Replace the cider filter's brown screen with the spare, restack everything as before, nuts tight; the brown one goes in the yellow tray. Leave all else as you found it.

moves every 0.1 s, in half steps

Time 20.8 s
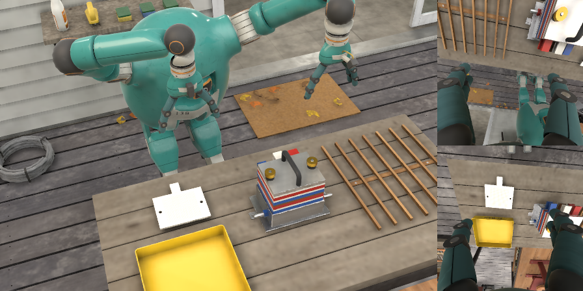C543 R477707501499600501591500541126t500425646i512574647m488574647e406668518 L575714535500600500409500459126t500575645i512426647m488426647e585674607

hold
B501502499
B503506497
B505512495
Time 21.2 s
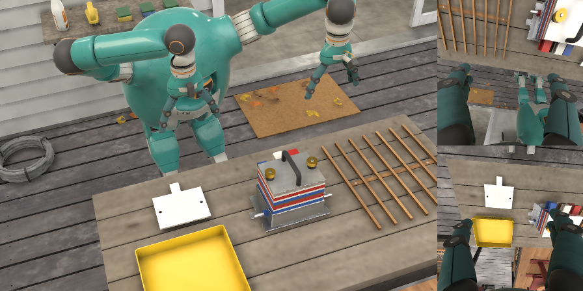C543 R477707501500600501592500540126t500425646i512574647m488574647e407668518 L576714534500600500409500459126t500575645i512426647m488426647e586674606

B507519493
B510524490
B512528488
B513531487
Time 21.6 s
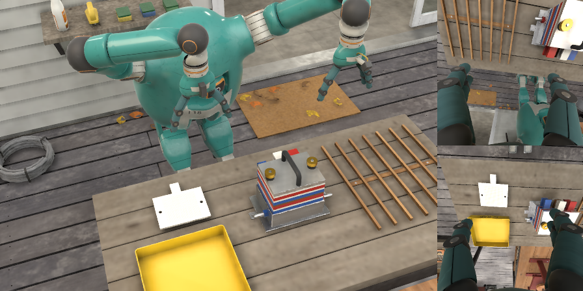C543 R486707501500600501593500537126t500425646i512574647m488574647e415668520 L585714531500600500408500462126t500575645i512426647m488426647e596674603

B514533486
B514534485
B514534485
B514532486
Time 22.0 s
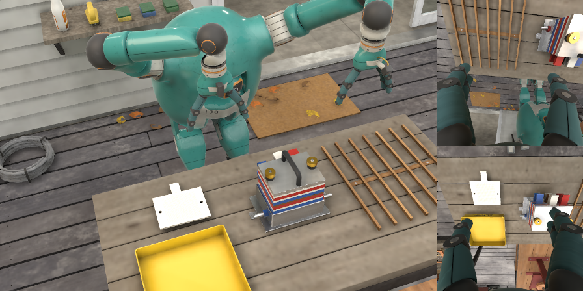C543 R497707500500600501594500533126t500425646i512574647m488574647e426668522 L597714526500600500406500466126t500575645i512426647m488426647e611674597

B513530487
B511526489
B509522491
B507516493
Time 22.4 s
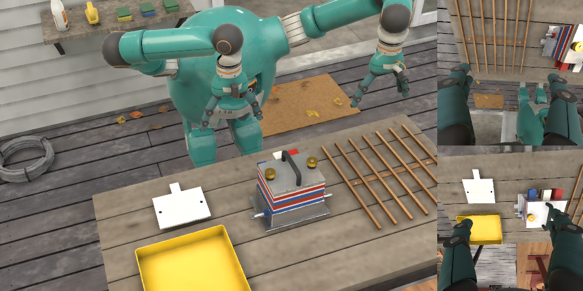C543 R505707499500600501595500530126t500425646i512574647m488574647e436668524 L606714521500600500405500469126t500575645i512426647m488426647e623674592

B504510495
B502504498
hold
hold
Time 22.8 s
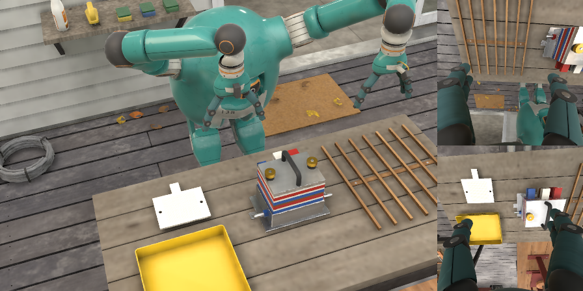C543 R505707499500600501596500529126t500425646i512574647m488574647e438668524 L607714520500600500405500470126t500575645i512426647m488426647e626674590

hold
hold
E499500
E483505
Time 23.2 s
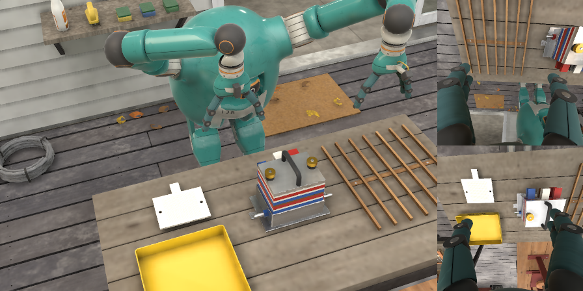C543 R505707499500600501596500530126t500425646i512574647m488574647e438668524 L607714520500600500405500470126t500575645i512426647m488426647e625674590

E456514
E428523
E415527
E423524
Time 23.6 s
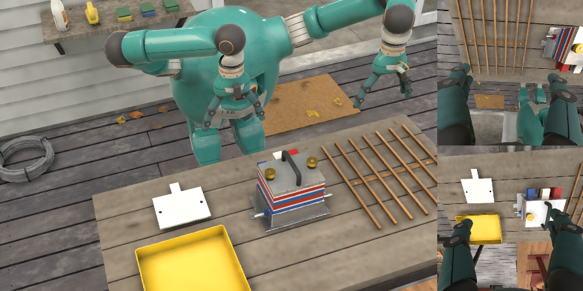C543 R505707499500600501596500529126t500425646i512574647m488574647e438668524 L607714520500600500405500470126t500575645i512426647m488426647e626674590

E451515
hold
hold
hold
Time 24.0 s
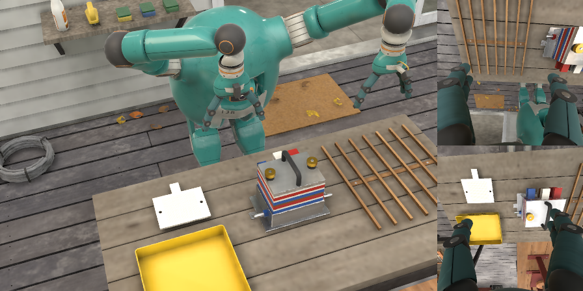C543 R505707499500600501596500529126t500425646i512574647m488574647e438668524 L607714520500600500405500470126t500575645i512426647m488426647e626674590

hold
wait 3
R491510492500498500500
R474530476500496500500e478524487
R454552457500492498500e461544479
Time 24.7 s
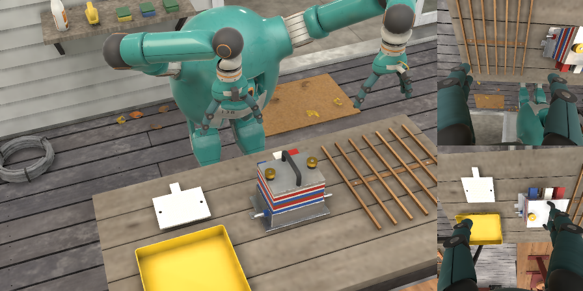C543 R503710496500600501595500531126t500425646i512574647m488574647e435670523 L607714521500600500405500470126t500575645i512426647m488426647e626674590

R440566448500490498500e447556480
R434566453498492500500e446556484
R442554463498494502500e455546492
R462536477498496502500e470530498
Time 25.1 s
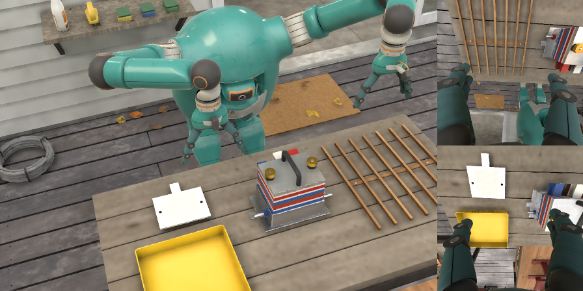C543 R490724486500600500593499537126t500425646i512574647m488574647e424682519 L607714520500600500405500470126t500575645i512426647m488426647e626674590

R484516490
hold
hold
R508500502t500503500i500497500m500497500 L495502497500506500500t500497500i500503500m500503500
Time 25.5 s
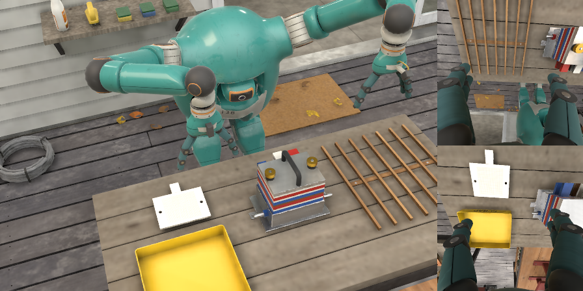C543 R488726485500600500593500538126t500425646i512574647m488574647e423683519 L607714520500600500405500470126t500575645i512426647m488426647e626674590

R514500501t500512500i500489500m500489500 L487504493500516500500t500488500i500512500m500512500
R520498500500502498500i500488500m500488500 L480506489500526500500t500488500i500512500m500512500
R524498501t500510499i500489499m500489499 L472508486500534502500t500490500i500511500m500511500
R526498502502504500500t500507499i500490499m500490499 L468510485500538502500t500493500i500511500m500511500
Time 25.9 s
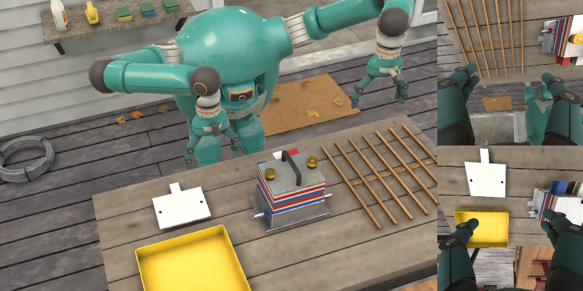C543 R492726485501600500593499537107t500437646i512561647m488561647e426683518 L603715518500600500401500488107t500563646i512439647m488439647e624675587

R526498502502504500500t500506500i500489500m500489500 L468510485500538502500t500494500i500511500m500511500
R524498501500502498500t500506500i500488500m500488500 L468508485500540502500t500494500i500511500m500511500
R524498501500504498500t500506500i500487500m500487500 L468508485498540502500t500494500i500511500m500511500e489496483
R524498501t500507500i500488500m500488500 L468508485498538500500t500493500i500511500m500511500
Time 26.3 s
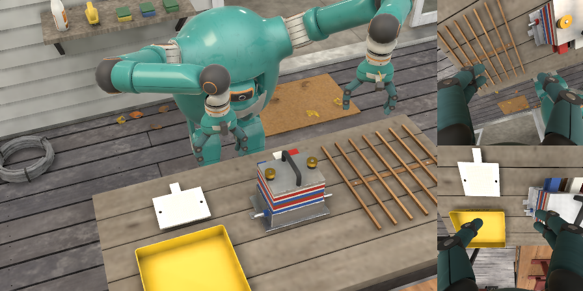C543 R498725485501600501594499534086t500445646i512547647m488547647e431682517 L596717515499600500402499518087t500555646i512452647m488452647e622675583

R526500502500502498500t500508500i500488500m500488500 L470508485498538500500t500492500i500511500m500511500
R526500502500504498500t500509500i500488500m500488500 L470510485500538502500t500491500i500512500m500512500
R524498501t500509500i500488500m500488500 L468508485500540502500t500491500i500512500m500512500
R524498501500502500500t500509500i500489500m500489500 L468508485498540502500t500491500i500512500m500512500
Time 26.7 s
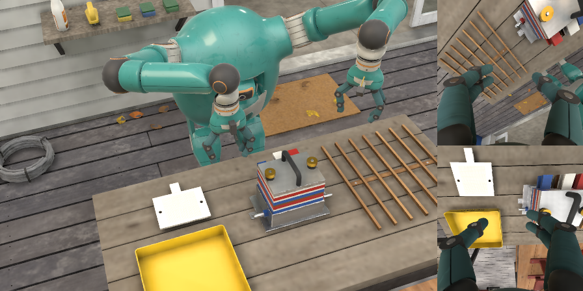C543 R503725486502600501595498532062t500454646i512533647m488533647e435682516 L589719512498600500411498546063t500546646i512465647m488465647e620676579

R524498501500504498500t500509500i500495500m500495500 L468510485498538502500t500492500i500505500m500505500
R526498502t500512500i500495500m500495500 L468510485498538500500t500489500i500506500m500506500
R526498502500502498500t500512500 L469508483498538500500t500488500e483500482
R524498501t500501500i500499500m500499500 L471508483500538502500t500498499i500502499m500502499
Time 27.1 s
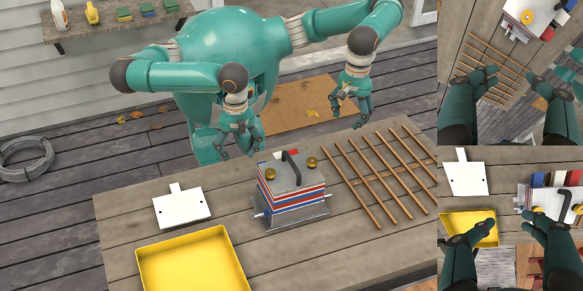C543 R509724486503600501595497530042t500467646i512526647m488526647e440681515 L582721508497600499429499570043t500534646i512473647m488473647e617677574

R524498501500504500500t500508498i500492498m500492498 L468508485500540502500t500491498i500509498m500509498
R524500501500504500500t500504500i500499500m500499500 L468512485498540502500t500495500i500501500m500501500
R526504502500504498500t500509498i500495499m500495499 L468512485498538502500t500491498i500505499m500505499
R526508502t500517495i500490497m500490497 L468516485498538500500t500483495i500510497m500510497
